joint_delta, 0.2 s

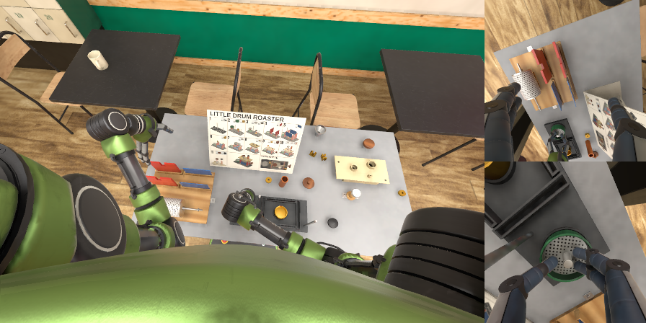R joints -62 -12 97 -36 -87 -85, 272 18 49, -5 5 -100, -86 51 7, 22, tips 0 -20 145, 12 20 146, -12 20 146. L joints 31 -3 128 32 -98 138, 423 356 285, 0 0 -100, 92 -40 0, 126, tips 0 75 145, 12 -74 147, -12 -74 147. Torso joints 782. Base. Camera 91 7 957, 40 4 -91, 10 -100 0

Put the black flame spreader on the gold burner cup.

R500497515500490492502t500498500i500501500m500501500 Lt500500500 B500500500
